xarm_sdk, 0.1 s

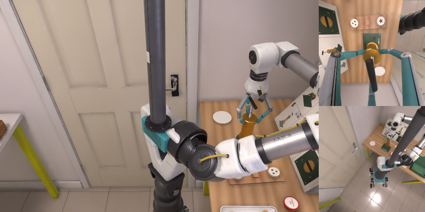R 377 -91 215, 0 0 -100, -37 93 0, 51, tips 0 -32 199, 28 16 199, -27 15 199. Base. Camera -338 -556 985, 40 65 -65, 81 -58 -7
arm.set_servo_cartesian([377.0, -90.8, 215.1, 180.0, 0.0, -158.0])
arm.set_gripper_position(247)
arm.move_thumb(0.0, -31.5, 198.6)
arm.move_index(28.2, 16.4, 199.0)
arm.move_middle(-27.1, 15.5, 199.1)
base.move(0.0, 0.0, 0.0)

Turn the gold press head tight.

arm.set_servo_cartesian([376.2, -89.7, 216.1, 179.8, 0.4, -184.0])
arm.set_gripper_position(176)
arm.move_thumb(0.0, -24.5, 197.6)
arm.move_index(19.2, 11.4, 197.0)
arm.move_middle(-18.1, 10.5, 197.1)
base.move(-0.1, 0.0, 0.0)
